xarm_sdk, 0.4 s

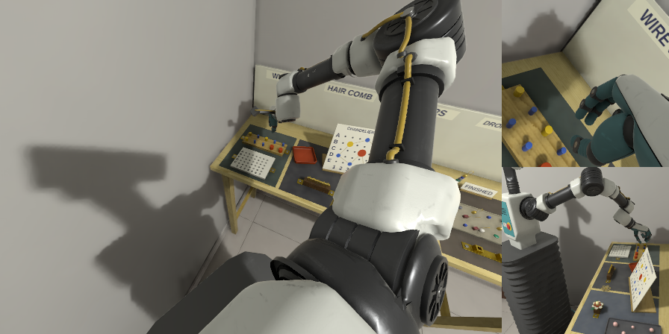R 477 -538 953, 12 -12 -99, 76 -62 17, 20, tips 15 29 124, 23 64 125, 6 64 125, -10 40 66, -22 39 60. Base. Head -40 49. Camera 71 -56 1435, 47 -42 -77, -64 -76 2
arm.set_servo_cartesian([476.8, -538.0, 953.4, 170.2, 0.7, 50.7])
arm.set_gripper_position(179)
arm.move_thumb(15.1, 29.1, 124.5)
arm.move_index(23.4, 64.1, 125.0)
arm.move_middle(6.0, 64.4, 125.1)
arm.move_ring(-10.0, 40.2, 65.8)
arm.move_little(-21.5, 39.0, 59.8)
base.move(0.0, 0.0, 0.0)
head.move(-40.2, 48.6)

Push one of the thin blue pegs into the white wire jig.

arm.set_servo_cartesian([444.6, -577.9, 950.2, 168.7, 1.0, 43.6])
arm.set_gripper_position(174)
arm.move_thumb(15.2, 29.1, 123.8)
arm.move_index(23.4, 64.3, 125.0)
arm.move_middle(5.9, 64.5, 125.1)
arm.move_ring(-10.2, 40.6, 66.0)
arm.move_little(-21.1, 39.8, 59.4)
